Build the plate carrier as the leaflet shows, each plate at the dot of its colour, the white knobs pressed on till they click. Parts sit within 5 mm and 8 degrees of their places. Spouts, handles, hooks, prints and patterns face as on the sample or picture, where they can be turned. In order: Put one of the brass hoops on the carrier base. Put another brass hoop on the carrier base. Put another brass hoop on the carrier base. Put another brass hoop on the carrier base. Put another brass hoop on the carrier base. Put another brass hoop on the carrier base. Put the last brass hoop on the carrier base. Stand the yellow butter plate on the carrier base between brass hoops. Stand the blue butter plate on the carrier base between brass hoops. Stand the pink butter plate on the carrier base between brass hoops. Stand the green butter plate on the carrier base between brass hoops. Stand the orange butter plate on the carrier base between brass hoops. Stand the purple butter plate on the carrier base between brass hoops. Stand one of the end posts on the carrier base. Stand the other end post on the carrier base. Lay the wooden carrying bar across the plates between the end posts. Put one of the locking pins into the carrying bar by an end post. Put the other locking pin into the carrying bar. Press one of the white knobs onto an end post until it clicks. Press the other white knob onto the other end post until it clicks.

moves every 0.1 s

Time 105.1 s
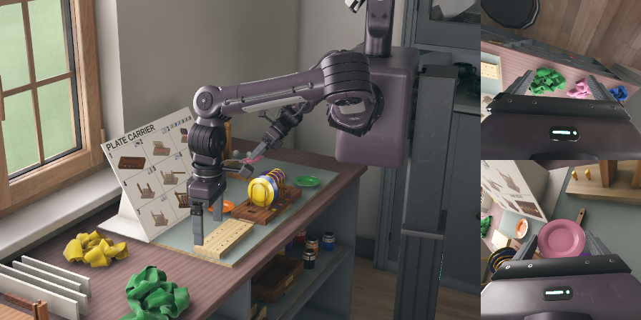C521 R510723815434566464507553585093e612629816 L482678589500600500468500405110e551585571

R509478467476518482500
R509478466476519481500
R508478466477519480500
R509478467478519480500
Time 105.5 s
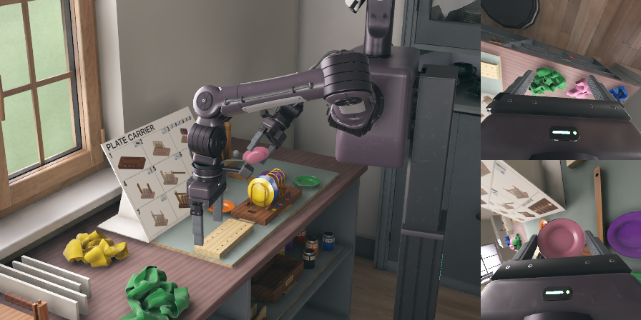C521 R513714800442570458547570554093e618626815 L482678589500600500468500405110e551585571

R509478467479520479500
R509479467480521478500
R508479467480521478500
R509481467481521478500
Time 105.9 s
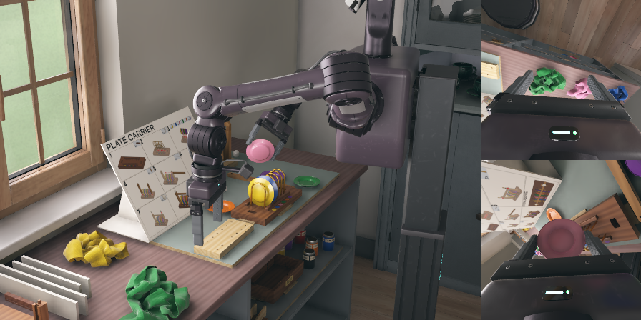C521 R517704786452574453579560512093e621624814 L482678589500600500468500405110e551585571

R509484466482521478500
R509488467483522477500
R509492467484522477500
R508496469485521478500
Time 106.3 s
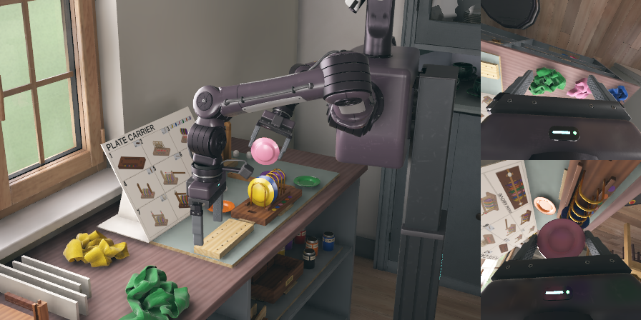C521 R520700771461576448592527471093e620624815 L482678589500600500468500405110e551585571

R508501472487519479500
R506505477490515483500
R505508484493511488500
R503509491496506494500
